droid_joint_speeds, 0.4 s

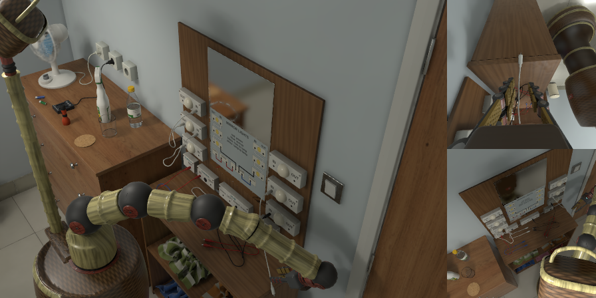R joints 51 60 19 43 26 93 33, 532 -434 100, 1 69 -73, -100 3 1, 30. Torso joints 232. Base. Camera -300 -1181 1513, 49 63 -60, 79 -62 0

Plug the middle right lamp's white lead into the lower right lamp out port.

[0.03, 0.41, -0.14, -0.27, 0.05, 0.13, 0.15, 0.78, 0.000, 0.000, 0.000, 0.000]
